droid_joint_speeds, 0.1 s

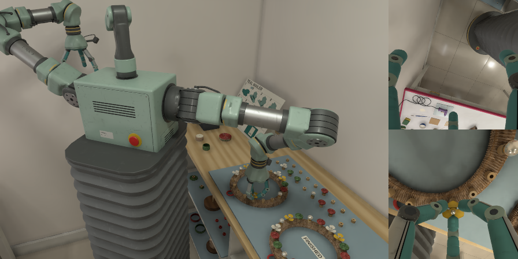R joints 64 92 -114 133 -147 65 -1, 197 -421 887, 0 0 -100, -79 -61 0, 19, tips 0 -18 146, 15 8 146, -15 8 147. L joints 16 123 9 122 -87 115 -97, 264 399 1318, 0 0 -100, 0 -100 0, 142, tips 0 82 147, 71 -41 147, -71 -41 147. Torso joints 491. Base. Camera -695 -488 1657, 83 30 -48, 34 -94 -1

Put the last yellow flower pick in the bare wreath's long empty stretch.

[-0.05, -0.05, -0.03, -0.05, -0.04, -0.07, 0.07, 0.98, 0.000, 0.000, 0.000, 0.000, 0.000, 0.000, 0.000, 0.000, 0.000, 0.00, 0.00, 0.00, 0.00, 0.00, 0.00, 0.00, 0.00, 0.000, 0.000, 0.000, 0.000, 0.000, 0.000, 0.000, 0.000, 0.000, 0.000, 0.000, 0.000, 0.00]
